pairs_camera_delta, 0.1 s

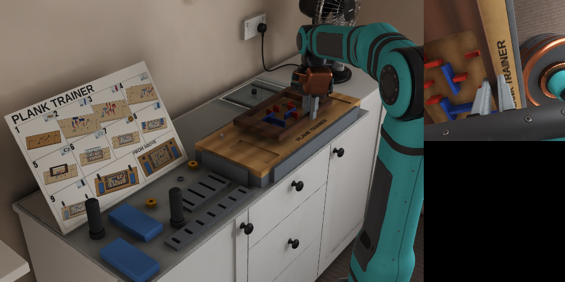R 284 -79 1494, 3 86 50, 76 31 -58, 12. Camera 792, -3 -86 -50

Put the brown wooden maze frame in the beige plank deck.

position x=+0 y=+5 z=+3 rotation rx=+0.1 ry=-0.1 rz=+0.2 grip=-11
